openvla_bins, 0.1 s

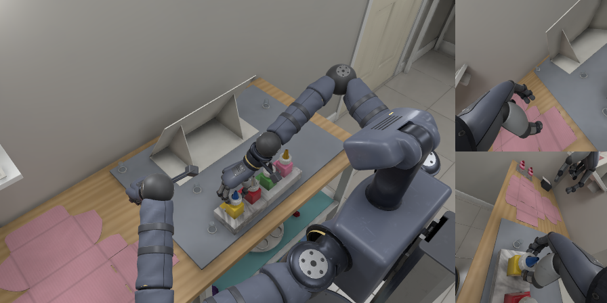R 24 145 1210, 0 67 75, -94 25 -22, 33, tips 15 22 124, 23 70 125, 6 70 125, -10 42 57, -22 41 51. L -206 145 1045, -1 67 74, 59 60 -53, 48, tips 15 -15 125, 24 -78 126, 6 -78 125, -10 -41 66, -21 -39 59. Base. Camera 1985, 1 -67 -74

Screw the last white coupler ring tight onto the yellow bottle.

128 128 128 128 149 151 49 128 128 128 128 128 128 128 128 128 127 129 127 128 128 128 128 128 128 128 128 128 126 128 128 128 128 128 128 128 128 128 128 128 128 128 128 128 128 128 128
